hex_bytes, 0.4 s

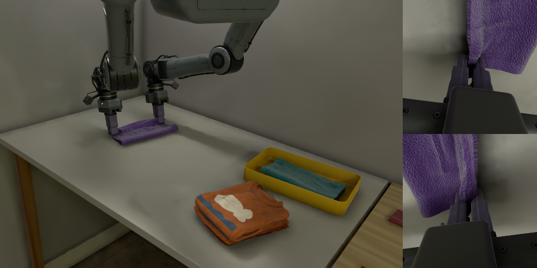R -137 583 1449, 16 97 -19, -62 24 75, 10. L -300 585 1313, 15 97 -19, 62 -24 -74, 10. Base. Camera 612, 2 40 92, 100 -6 0

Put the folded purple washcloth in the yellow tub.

7FD5E36746E480C84CF258019CE66491B7FF843F19800800800
